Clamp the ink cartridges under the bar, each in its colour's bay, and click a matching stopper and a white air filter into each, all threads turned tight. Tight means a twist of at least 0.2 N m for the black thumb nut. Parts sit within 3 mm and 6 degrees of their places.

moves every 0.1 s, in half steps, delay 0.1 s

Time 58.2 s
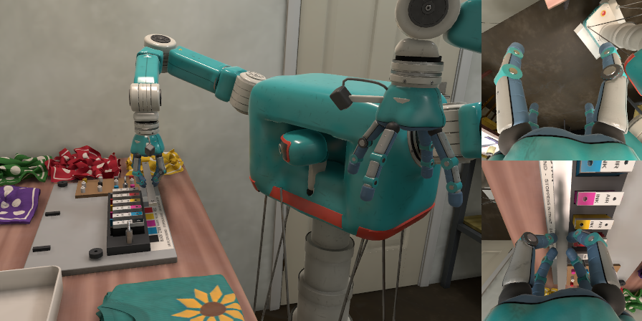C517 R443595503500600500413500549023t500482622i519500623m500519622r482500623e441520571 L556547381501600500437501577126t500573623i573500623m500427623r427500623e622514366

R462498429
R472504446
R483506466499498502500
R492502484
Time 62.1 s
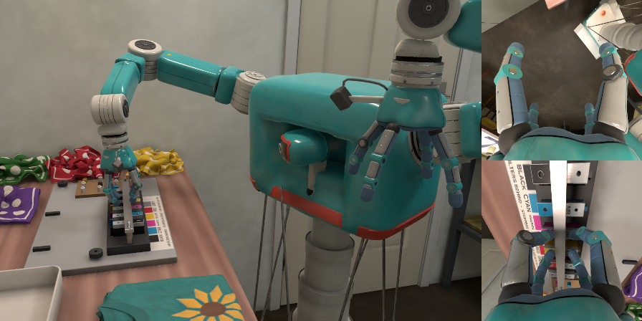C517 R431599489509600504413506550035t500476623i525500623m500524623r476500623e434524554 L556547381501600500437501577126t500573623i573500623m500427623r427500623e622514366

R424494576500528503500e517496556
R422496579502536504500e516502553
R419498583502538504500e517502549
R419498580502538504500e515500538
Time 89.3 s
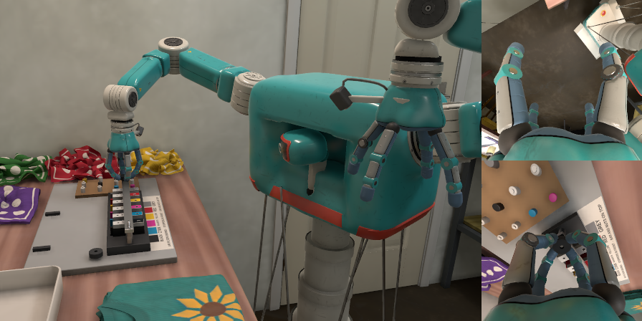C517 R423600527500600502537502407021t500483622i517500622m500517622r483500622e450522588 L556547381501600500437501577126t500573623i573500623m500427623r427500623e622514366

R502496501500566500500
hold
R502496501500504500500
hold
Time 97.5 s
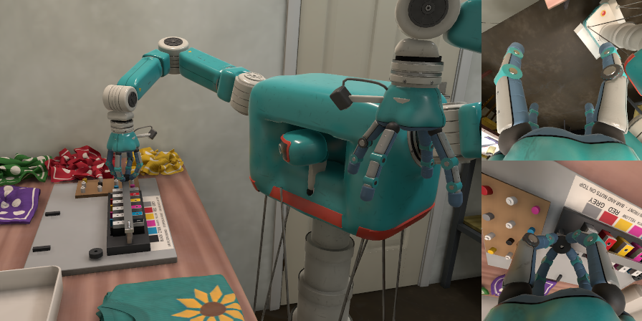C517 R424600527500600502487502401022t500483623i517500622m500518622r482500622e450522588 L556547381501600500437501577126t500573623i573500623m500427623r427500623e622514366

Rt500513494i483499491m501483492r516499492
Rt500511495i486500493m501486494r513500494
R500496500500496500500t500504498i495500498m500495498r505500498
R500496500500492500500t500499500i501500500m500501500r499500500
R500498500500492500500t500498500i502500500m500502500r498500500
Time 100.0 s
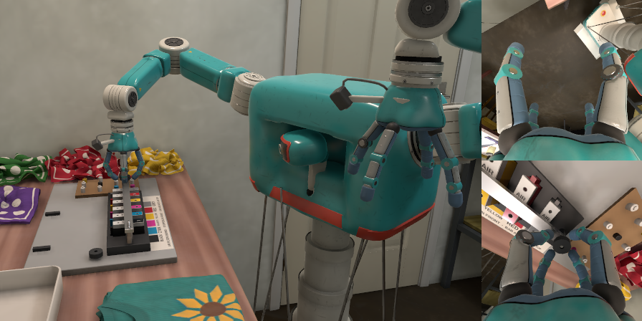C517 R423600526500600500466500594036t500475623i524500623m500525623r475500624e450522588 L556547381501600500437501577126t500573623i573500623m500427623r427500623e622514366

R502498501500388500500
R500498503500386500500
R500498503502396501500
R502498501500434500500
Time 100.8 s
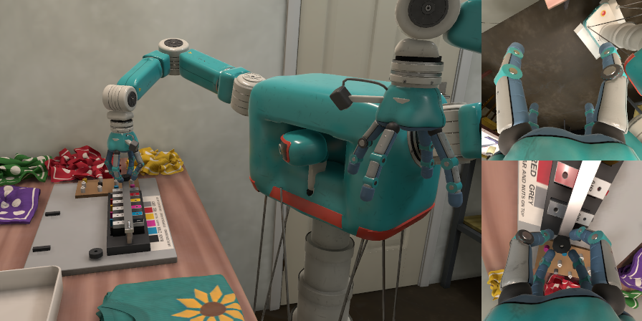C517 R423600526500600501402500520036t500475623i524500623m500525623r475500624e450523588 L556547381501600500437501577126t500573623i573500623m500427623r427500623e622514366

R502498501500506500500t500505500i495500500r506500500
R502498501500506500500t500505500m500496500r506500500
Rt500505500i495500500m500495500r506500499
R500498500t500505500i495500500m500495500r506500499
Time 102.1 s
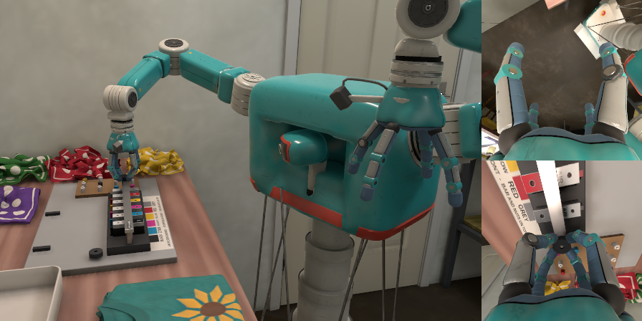C517 R424600526500600501429500570021t500483623i517500623m500518622r483500623e450523588 L556547381501600500437501577126t500573623i573500623m500427623r427500623e622514366

R500496500500612500500
R500496500500612500500
R500498500500614500500
R500498500500616500500t500512494i483500491m500483491r519500490
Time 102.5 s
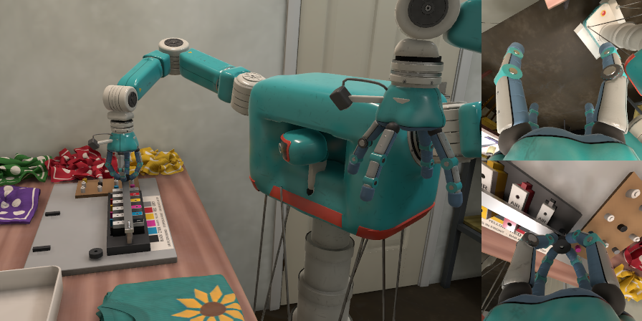C517 R423600526500600500504500600021t500483623i517500623m500518622r483500623e450523589 L556547381501600500437501577126t500573623i573500623m500427623r427500623e622514366

R502496501500614500500
R502496501500614500500e501492496
R500498500500614500500t500511495i484500492m499484492r518500491
R500496500500612500500
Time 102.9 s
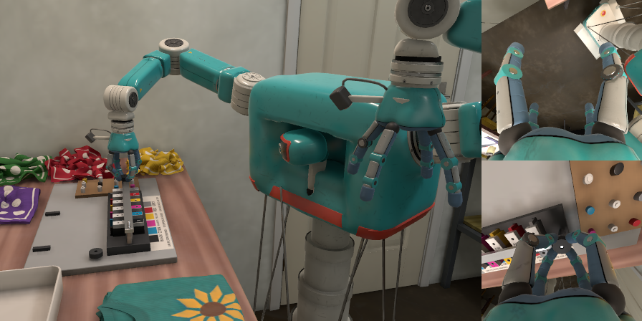C517 R423600526499600501578500563021t500483623i517500623m500518622r483500623e450522589 L556547381501600500437501577126t500573623i573500623m500427623r427500623e622514366

R502496501500612500500t500512494i483500491m499483491r519500490
R500498500500612500500t500511494m499484492r518500491
R500498500500614500500m499484492
R502496501500614500500m499484492
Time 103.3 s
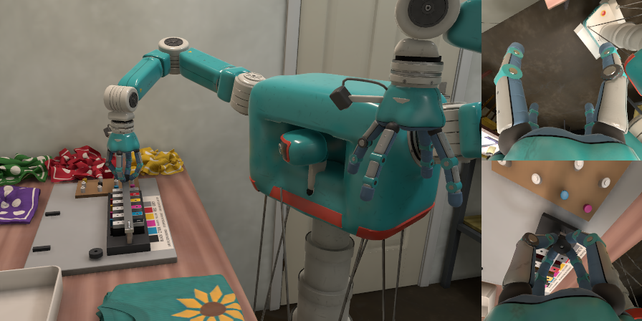C517 R423600526499600501599501485021t500483623i517500623m500518622r483500623e450522588 L556547381501600500437501577126t500573623i573500623m500427623r427500623e622514366

R502498501500614500500t500513494i481500490m499482491r520500490
R502498501500614500500t500511494i484500491m499484492r518500491
R502496501500606500500m499485492
R500498500500568500500m499485492
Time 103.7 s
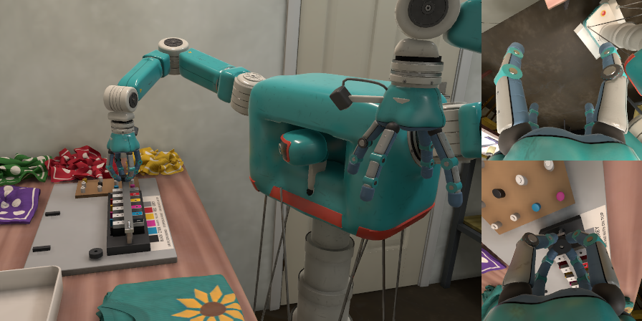C517 R423600527499600502555502416021t500483623i517500623m500518622r483500623e450523588 L556547381501600500437501577126t500573623i573500623m500427623r427500623e622514366

hold
hold
hold
R502496501500496500500t500506498i491500497m500492497r509500497
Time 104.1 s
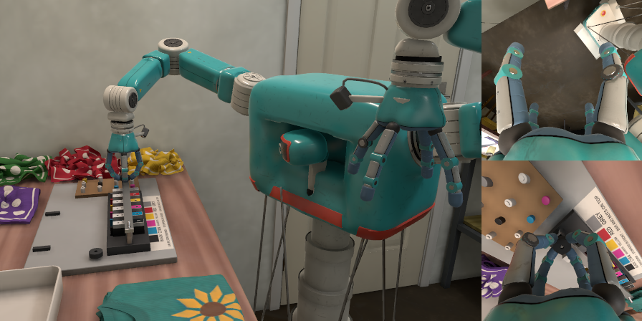C517 R423600527499600502528503404021t500483622i517500622m500518622r483500623e450523588 L556547381501600500437501577126t500573623i573500623m500427623r427500623e622514366

R502496501500494500500t500500501i499500500m500499500r501500500
R500496500500494500500t500498500i501500500m500501500r499500500
Rt500498499i502500499m500502499r498500499
Rt500497499i503500499m500503499r497500499
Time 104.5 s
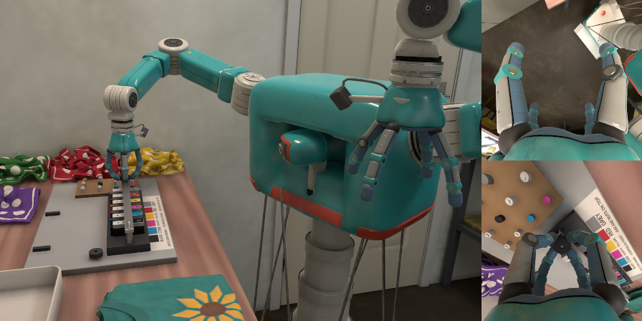C517 R423600527499600502531503405024t500481624i519500623m500519623r481500624e450523588 L556547381501600500437501577126t500573623i573500623m500427623r427500623e622514366

R502498501t500496500i505500500m500505500r494500500
Rt500496500
R502496501t500495501i504500501m500504501r495500501
R500480500r497500500
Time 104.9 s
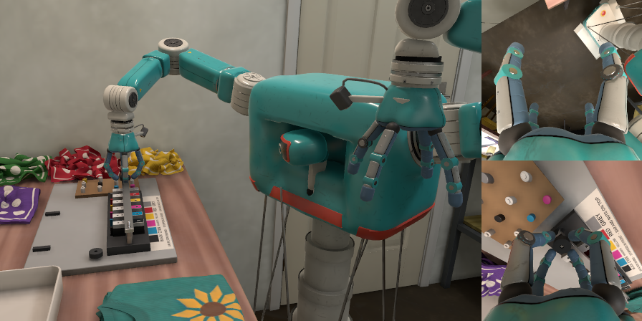C517 R423600526499600502531502405033t500477623i523500623m500523622r477500623e450523588 L556547381501600500437501577126t500573623i573500623m500427623r427500623e622514366

R500464493500498500500t500498500i502500500
R502460462500482500500m500501500e486486475
R504468429500462500500m500501500
R505480410502438501500
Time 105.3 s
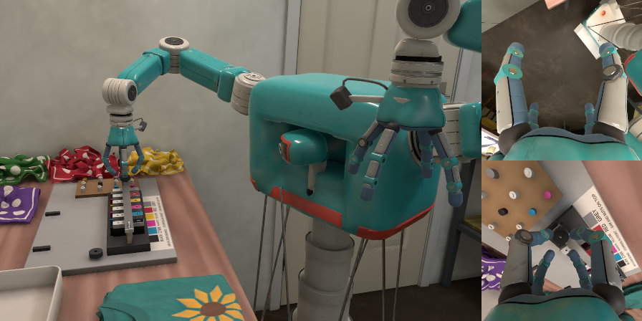C517 R424595523499600502536502407038t500474623i526500623m500525623r474500623e449521586 L556547382501600500437501577126t500573623i573500623m500427623r427500623e622514366

R506494409502418501500
R506498411500410500500
R505498410500408500500
R505498410500410500500e471504420
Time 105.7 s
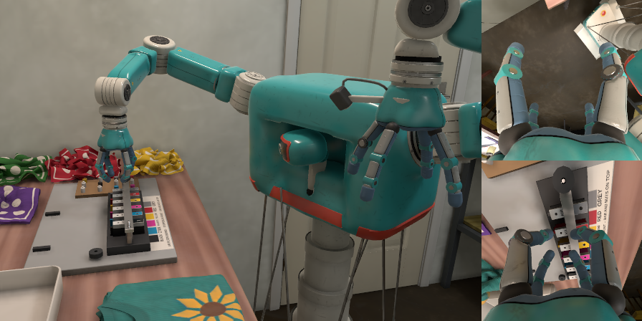C517 R424593503498600502580503440039t500474623i526500623m500526623r474500623e440521570 L556547381501600500437501577126t500573623i573500623m500427623r427500623e622514366

R506496409499408502500e476504417
R506496411499408502500e482504418
R505496413500408500500
R504496412500408500500
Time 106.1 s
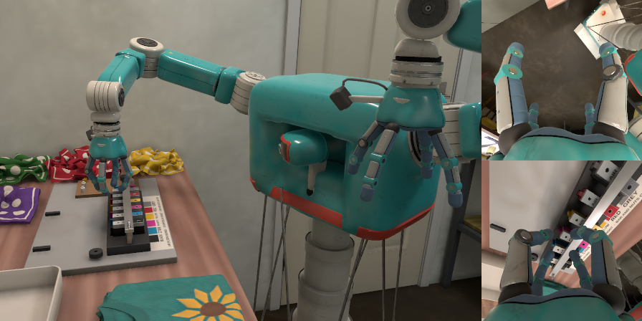C517 R425593484498600501600502504039t500474623i526500623m500526623r474500623e434522553 L556547381501600500437501577126t500573623i573500623m500427623r427500623e622514366

R505498410500408500500
R505498410499410502500
R504500412499408502500
R505514420500408500500
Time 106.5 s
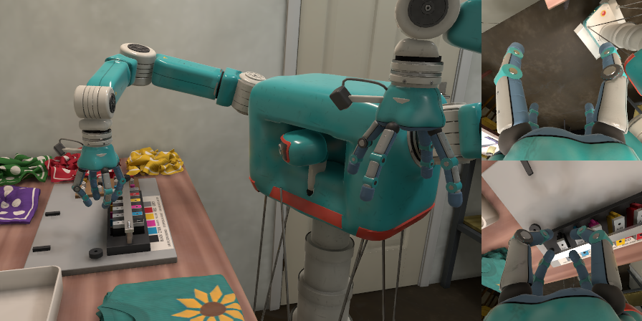C517 R425592464498600500575501566039t500474623i526500623m500526623r474500623e433526534 L556547381501600500437501577126t500573623i573500623m500427623r427500623e622514366

R504530432500412500500
R502552455500428500500
R502564477500446500500e504534471
R500560493499468502500
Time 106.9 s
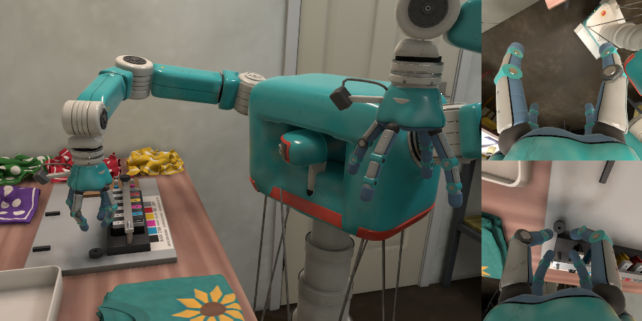C517 R426599449499600500522500597039t500474623i526500623m500526623r474500623e434533520 L556547381501600500437501577126t500573623i573500623m500427623r427500623e622514366

R501544498499486502500
R502522501
R502504501
hold
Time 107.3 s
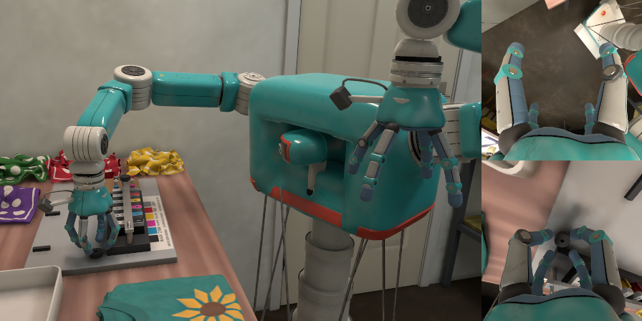C517 R426610448499600500507500600039t500474623i526500623m500526623r474500623e434538517 L556547381501600500437501577126t500573623i573500623m500427623r427500623e622514366

hold
R499506502
R499514502
R500518503
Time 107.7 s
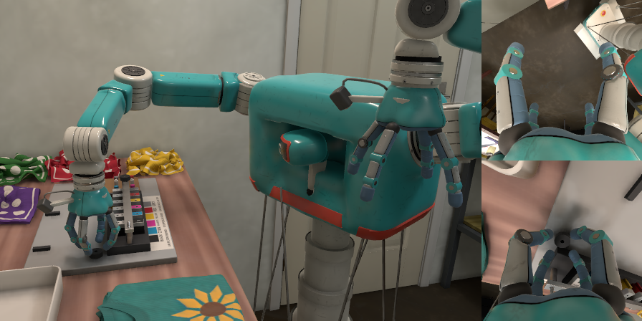C517 R426610448499600500508500600039t500474623i526500623m500526623r474500623e434538517 L556547381501600500437501577126t500573623i573500623m500427623r427500623e622514366

R500516503
R502510501
hold
hold
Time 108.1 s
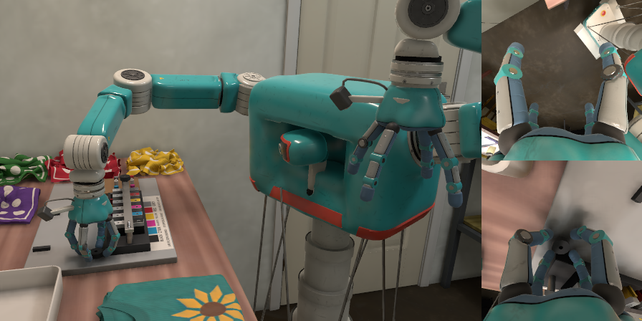C517 R426614448499600500508500600039t500474623i526500623m500526623r474500623e434540517 L556547381501600500437501577126t500573623i573500623m500427623r427500623e622514366

hold
R502498501t500504500i495500500m500495500r505500500
R502500501
Rt500504500m500495500r505500500
Rt500504500i495500500m500495500r505500500
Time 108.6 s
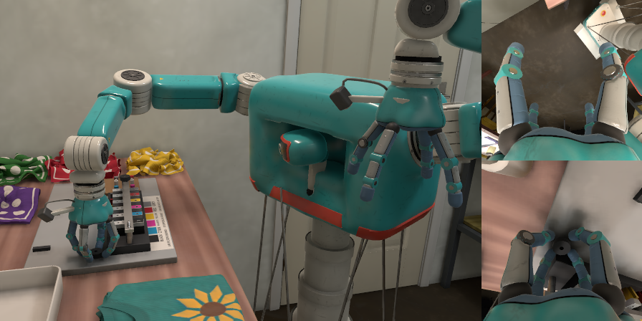C517 R426615448499600500508500600032t500477623i522500623m500522623r477500623e434540517 L556547381501600500437501577126t500573623i573500623m500427623r427500623e622514366

Rt500504500i495500500m500495500r505500500
Rt500504500i495500500m500495500r506500500
Rt500505500i495500500m500495500r506500500
Rt500502499i496500498m500496498r504500498
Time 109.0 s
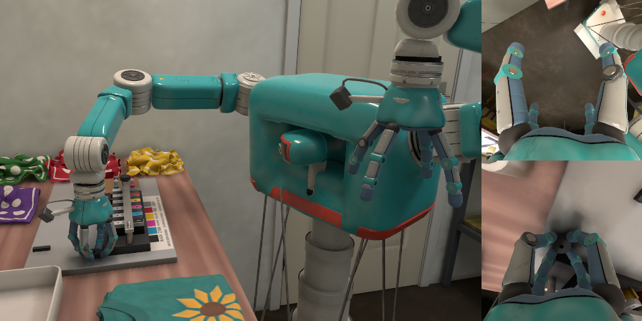C517 R426615448499600500508500600024t500481623i519500624m500519624r481500624e434541517 L556547381501600500437501577126t500573623i573500623m500427623r427500623e622514366

Rt500505497i491500495m500491495r509500495
Rt500506496i489500494m500489494r511500494
Ri490500495m500490495
Rm500491496
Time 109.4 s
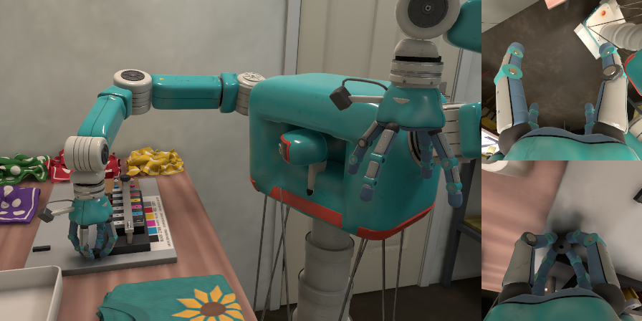C517 R426615448499600500508500600022t500482622i518500623m500517623r482500623e434540517 L556547381501600500437501577126t500573623i573500623m500427623r427500623e622514366

Ri491500496
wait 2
R502480501498498499500t500509496i485500493m500485493r515500492
R502462501500490500500t500513494i480500490m500480490r520500489
R502454501500460500500i480500489m500480489r521500488
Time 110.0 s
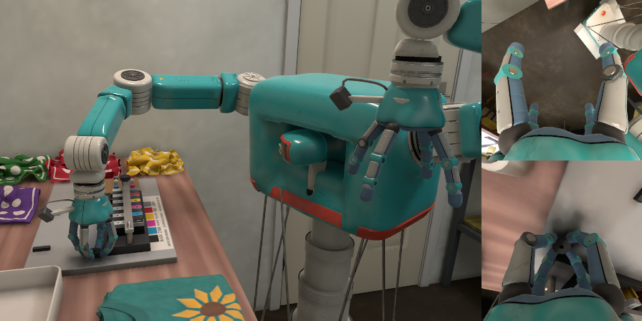C517 R426614448499600500507500600022t500482622i518500623m500517623r483500623e434540517 L556547381501600500437501577126t500573623i573500623m500427623r427500623e622514366

R503456502499426502500
R502460504499404502500
R504466505500394503500
R508468503500390503500
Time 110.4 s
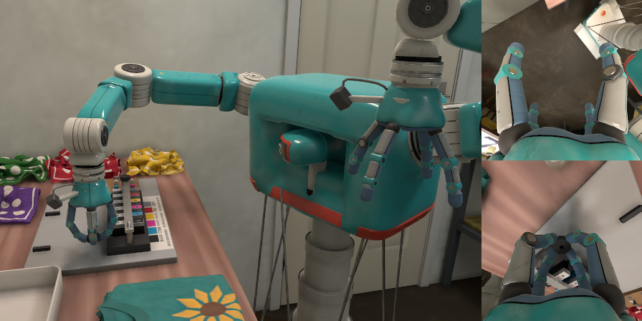C517 R426605449499600499461500592021t500482622i517500622m500517623r483500623e434536519 L556547381501600500437501577126t500573623i573500623m500427623r427500623e622514366

R511468505500390503500
R514468508502392501500
R515472510502392501500e500486507
R517474510500390500500
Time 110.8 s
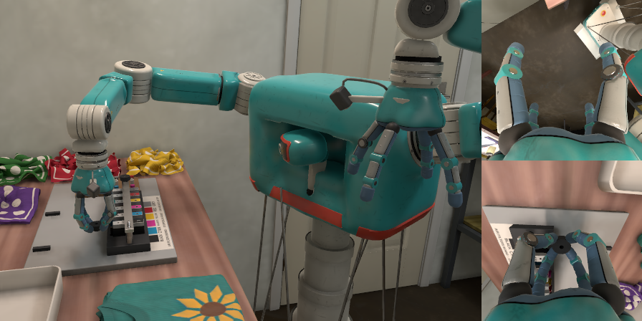C517 R428599450499600500406499535021t500482622i517500622m500517623r483500623e434534521 L556547381501600500437501577126t500573623i573500623m500427623r427500623e622514366

R522478511500390500500
R527486514500392500500
R528492515502390501500
R528494515502390501500
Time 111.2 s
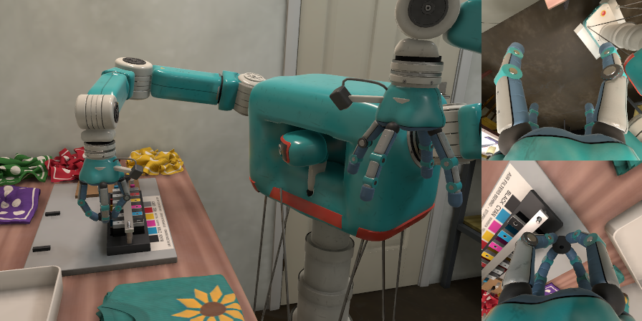C517 R433595452500600500410500456021t500482622i517500622m500517623r483500623e433533524 L556547381501600500437501577126t500573623i573500623m500427623r427500623e622515366

R528498515502392501500e499496509
R528500515500398500500
R527498514501408498500
R527504514503434500500
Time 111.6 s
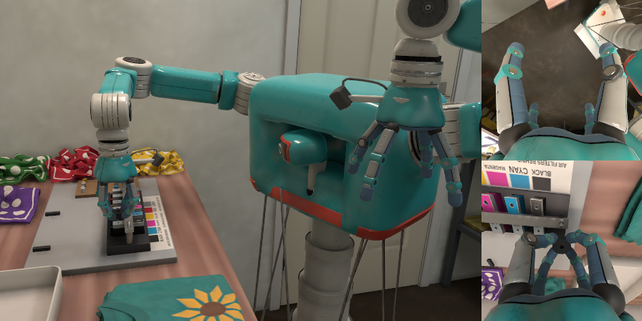C517 R438594455500600501468500405021t500482622i517500622m500517623r483500623e433533526 L556547381501600500437501577126t500573623i573500623m500427623r427500623e622514366

R524506512500464500500
R514504508500486500500
hold
hold
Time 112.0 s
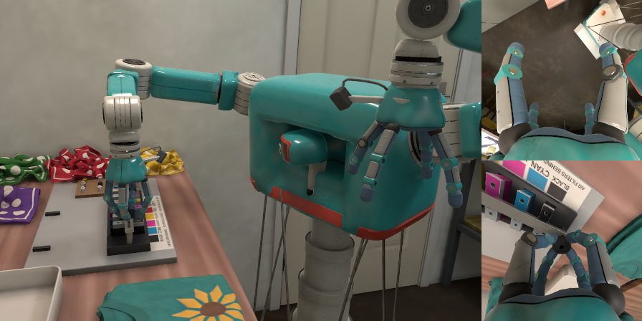C517 R443596457500600502501502400021t500482622i517500622m500517623r483500623e432534527 L556547381501600500437501577126t500573623i573500623m500427623r427500623e622514366

R500496500500500500500
hold
R502498501
R498502499499496502500
R498506496499490502500
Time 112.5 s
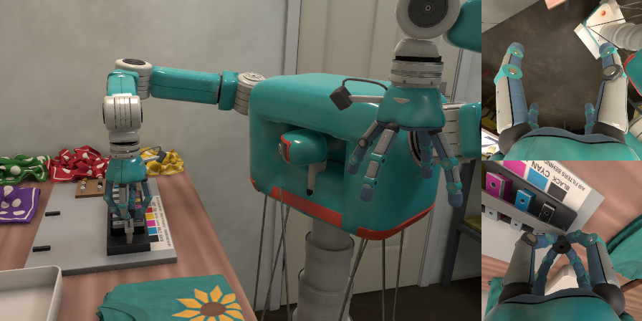C517 R443596457500600502501502400021t500482622i517500622m500517623r483500623e432534527 L556547381501600500437501577126t500573623i573500623m500427623r427500623e622514366

R498510496
R500512500
R502512501
R502510501
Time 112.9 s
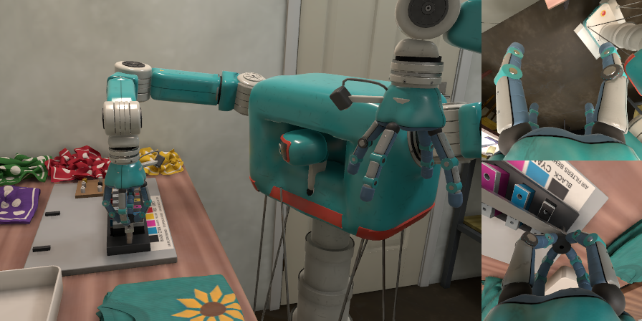C517 R442599456499600501505501400021t500482622i517500622m500517623r483500623e432535526 L556547381501600500437501577126t500573623i573500623m500427623r427500623e622514366

hold
hold
R499500502500546500500
R499500502501594498500
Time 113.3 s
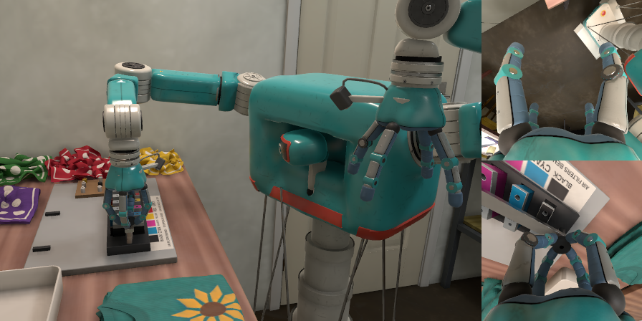C517 R442600456499600501502501400021t500483622i517500622m500517623r483500623e432536526 L556547381501600500437501577126t500573623i573500623m500427623r427500623e622514366

R499500502501614498500
R499500502500612500500e502490501
R499500502500614500500
R499500502500616500500
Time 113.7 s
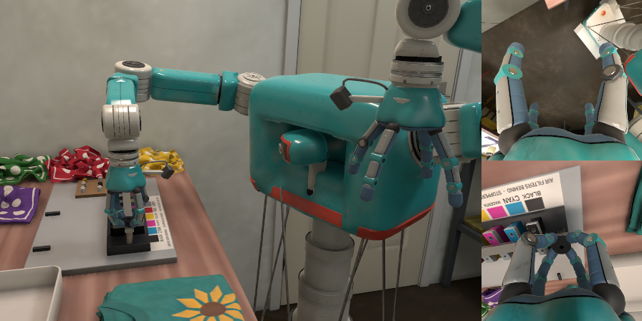C517 R442600456500600501428501431021t500482622i517500622m500517622r483500623e432535526 L556547381501600500437501577126t500573623i573500623m500427623r427500623e622514366

R499500502500614500500
R500498500500612500500t500513493i480499489m501481489r520499489
R500498500500614500500
R500500500500616500500
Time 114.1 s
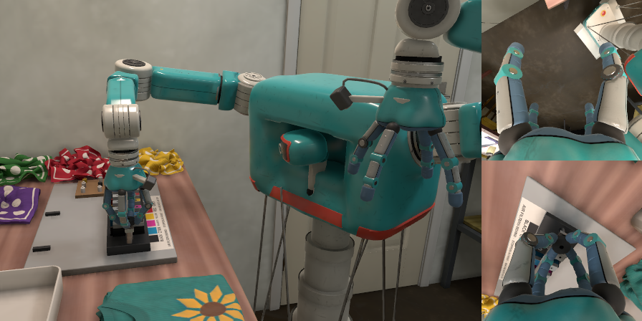C517 R442600456500600501400500507021t500482622i517500622m500517622r483500623e432534526 L556547381501600500437501577126t500573623i573500623m500427623r427500623e622514366

R500500500500616500500e500492503
R500500500500612500500
R502500501500612500500
R502500501500614500500
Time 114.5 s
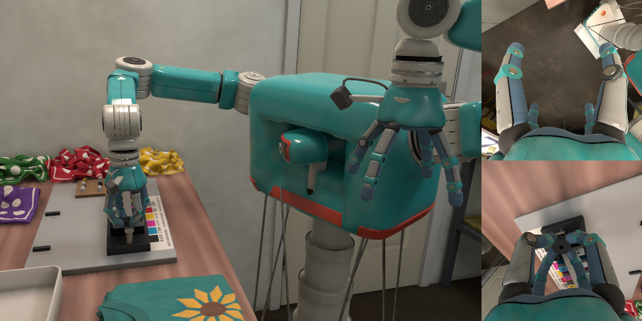C517 R442600457500600500439500579021t500483622i517500622m500517622r483500623e432533526 L556547381501600500437501577126t500573623i573500623m500427623r427500623e622514366

R502500501500616500500e502488501
R502500501500616500500
R502500501500614500500
R502500501500614500500
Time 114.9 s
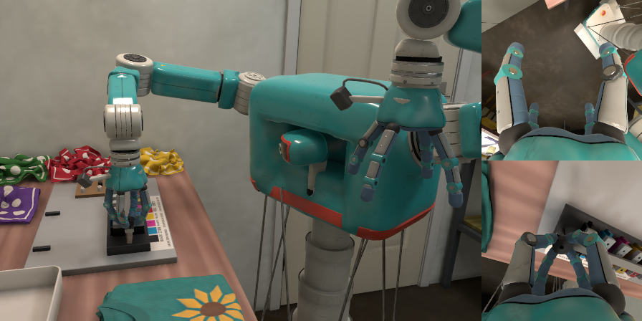C517 R442600457499600500520500598021t500483622i517500622m500517622r483500623e433531526 L556547381501600500436501577126t500573623i573500623m500427623r427500623e622514366

R502500501500614500500
R502500501500614500500
R502500501500614497500e502490497
R502500501500614497500
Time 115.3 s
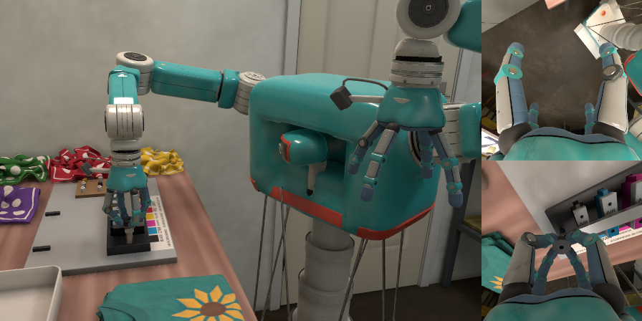C517 R442600456498600500586501551021t500483622i517500622m500517622r483500623e433530526 L556547381501600500437501577126t500573623i573500623m500427623r427500623e622514366

R502500501500614500500
R502500501502614501500
R502500501501616498500
R502500501501616498500
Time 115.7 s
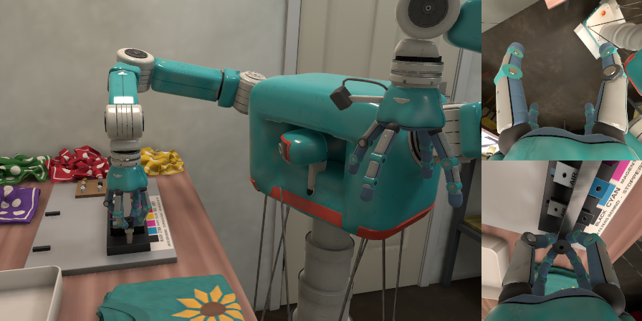C517 R442600456498600501595502469021t500483622i517500622m500517622r483500623e434528525 L556547381501600500437501577126t500573623i573500623m500427623r427500623e622514366

R500500503501614498500
R500500503500606500500e503488500
R500500503500568500500
hold
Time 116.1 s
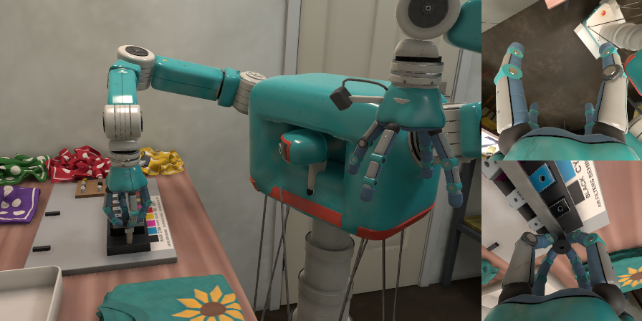C517 R442600456499600501546502411021t500483622i517500622m500517622r483500623e434526524 L556547381501600500437501577126t500573623i573500623m500427623r427500623e622514366

R502500501500504500500
hold
hold
R502500501500496500500t500510496i485499493m501485493r515499493
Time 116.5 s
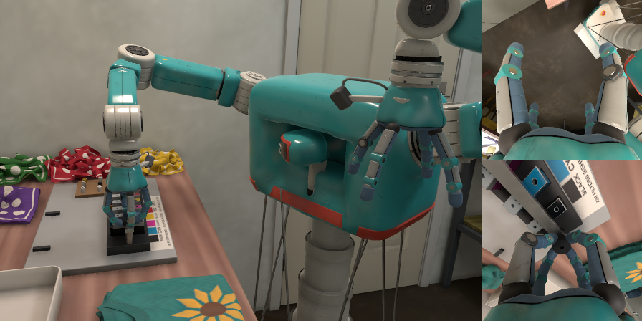C517 R442600456499600501541502409021t500483622i517500622m500517622r483500623e434526524 L556547381501600500437501577126t500573623i573500623m500427623r427500623e622514366

R500500503500492500500t500503499i495500498m500495498r505500498
R500500503500490500500t500499500i501500500m500501500r499500500
R502500501500484500500t500498500i502500500m500502500r498500500
R502500501500448500500t500497500i503500500m500503500r497500500
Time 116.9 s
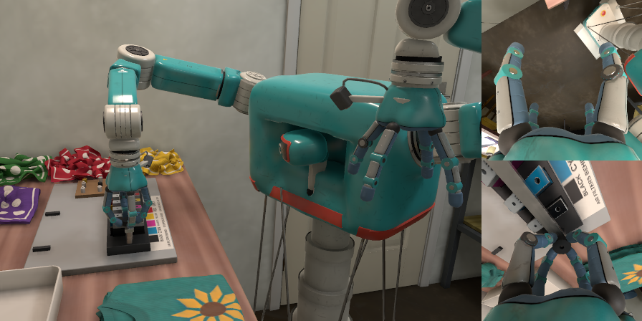C517 R442600456499600501546502411024t500481622i519500623m500519623r481500623e434526524 L556547381501600500437501577126t500573623i573500623m500427623r427500623e622514366

R502498501500408500500t500496500i504500500m500504500r496500500
R502496501500390500500
R502496501500388500500i503500500m500503500r496500500
R502498501499386502500t500498500i502500500m500503500
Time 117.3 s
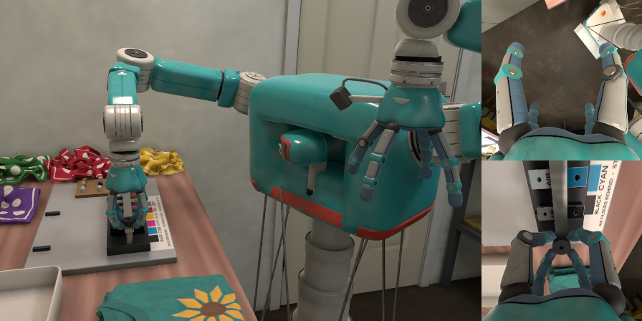C517 R442600457499600501590501457032t500477622i522500623m500522623r478500623e434528525 L556547381501600500437501577126t500573623i573500623m500427623r427500623e622514366

R500498503499386502500i502500500e499504502
R500496503499386502500
R500494500499388502500
R500496500500386500500
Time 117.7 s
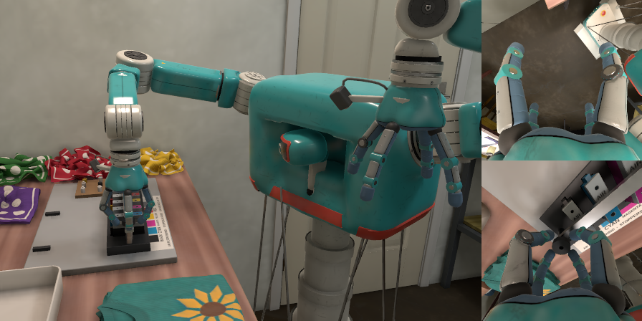C517 R442600457499600500592501539036t500476622i524500623m500525623r475500623e433529526 L556547381501600500437501577126t500573623i573500623m500427623r427500623e622514366

R500498500500388500500
R502498501499388502500
R502496501499386502500t500499500e500500500
R502496501502386501500
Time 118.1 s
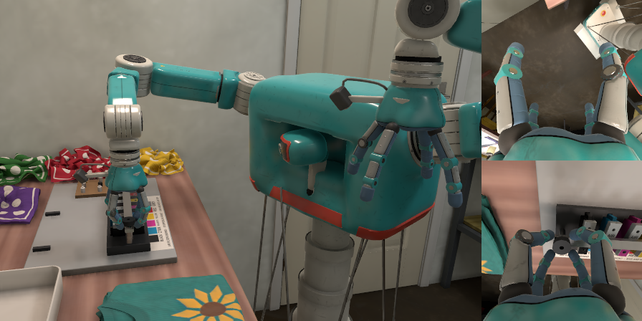C517 R442600457499600500533501595036t500476623i525500623m500525623r475500623e433531526 L556547381501600500437501577126t500573623i573500623m500427623r427500623e622514366

R503496500500388500500
R502498501500386500500
R499498502499388502500
R500496500499388502500
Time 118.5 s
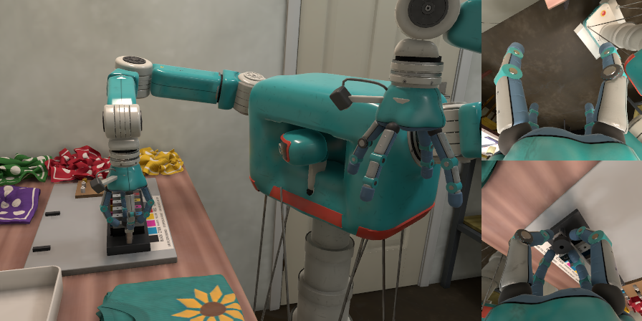C517 R442600457500600500452500588037t500475623i525500623m500525623r475500623e433532526 L556547381501600500437501577126t500573623i573500623m500427623r427500623e622514366

R502496501500386500500
R502496501500388500500e500502500
R500498503500388500500
R500496503500388500500
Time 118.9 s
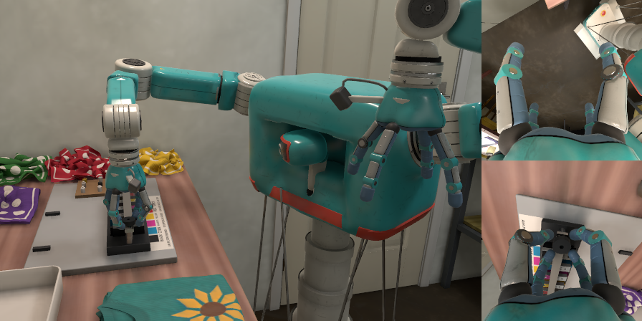C517 R442600456500600500403500523037t500475623i525500623m500525623r475500623e432534526 L556547381501600500437501577126t500573623i573500623m500427623r427500623e622514366

R500496500500388500500
R500498500499386502500e501502496
R502498501499386502500
R502496501500386500500
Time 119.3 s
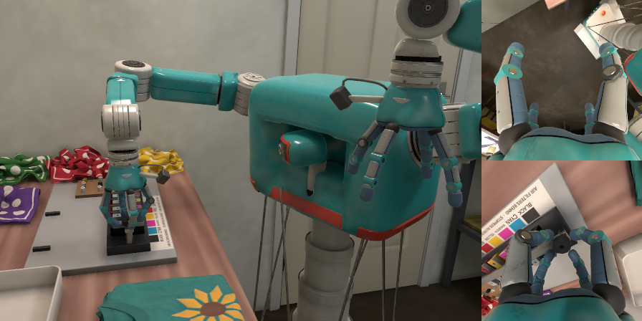C517 R442600457500600501418501443037t500475623i525500623m500525623r475500623e432535526 L556547381501600500437501577126t500573623i573500623m500427623r427500623e622514366

R502496501500386500500
R502498501500386500500
R502498501500394500500
R502498501500436500500
